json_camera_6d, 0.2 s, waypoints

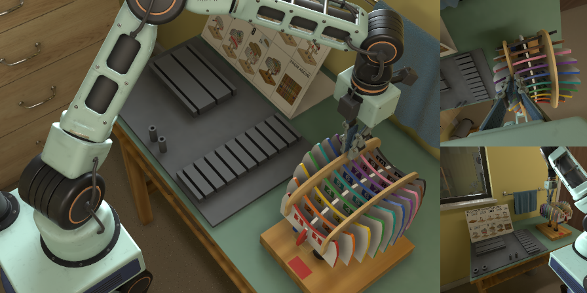R 255 2 1110, 1 61 79, 60 63 -50, 5. Base. Camera 1195, -1 -61 -80
{"arm": {"position": [0.255, 0.002, 1.110], "rotation": [0.803, -0.477, 0.356, 0.595, 0.631, -0.497], "gripper": 0.005}, "base": [0.000, 0.000, 0.000]}

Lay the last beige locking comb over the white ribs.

{"arm": {"position": [0.255, 0.004, 1.113], "rotation": [0.803, -0.477, 0.357, 0.595, 0.631, -0.498], "gripper": 0.000}, "base": [0.000, 0.000, 0.000]}
